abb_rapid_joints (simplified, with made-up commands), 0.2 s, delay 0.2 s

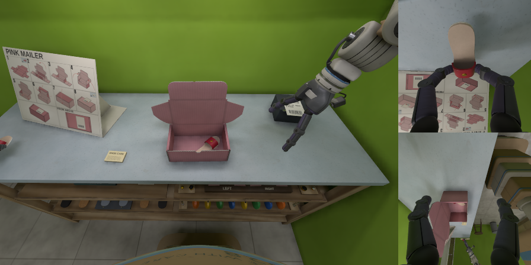R joints 115 44 -105 99 -71 27 -28, 414 -234 184, 1 35 -94, -100 4 0, 126, tips 0 -75 146, 0 74 147. L joints 97 73 -125 39 -37 40 -19, 420 718 75, 53 -7 -84, 12 99 -1, 39, tips 0 27 146, 0 -28 146. Torso joints 488. Base. Head 0 50. Camera 99 2 533, 64 0 -77, 0 -100 0
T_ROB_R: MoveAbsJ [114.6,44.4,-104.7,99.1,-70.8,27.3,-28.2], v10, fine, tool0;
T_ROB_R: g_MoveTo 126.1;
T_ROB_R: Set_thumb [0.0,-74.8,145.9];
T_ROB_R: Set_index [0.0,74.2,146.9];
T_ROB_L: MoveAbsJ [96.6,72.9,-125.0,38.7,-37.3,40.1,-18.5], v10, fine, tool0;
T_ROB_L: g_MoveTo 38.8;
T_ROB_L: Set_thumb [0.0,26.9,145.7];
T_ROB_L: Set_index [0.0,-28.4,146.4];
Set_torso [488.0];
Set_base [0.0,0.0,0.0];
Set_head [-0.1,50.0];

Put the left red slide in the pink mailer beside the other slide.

T_ROB_R: Set_thumb [0.0,-74.8,145.2];
T_ROB_R: Set_index [0.0,74.3,146.8];
T_ROB_L: MoveAbsJ [99.8,75.1,-124.4,43.9,-40.0,36.2,-19.9], v150, fine, tool0;
T_ROB_L: g_MoveTo 24.1;
T_ROB_L: Set_thumb [0.0,13.7,142.1];
T_ROB_L: Set_index [0.0,-9.1,140.9];
Set_base [0.0,-0.1,0.0];
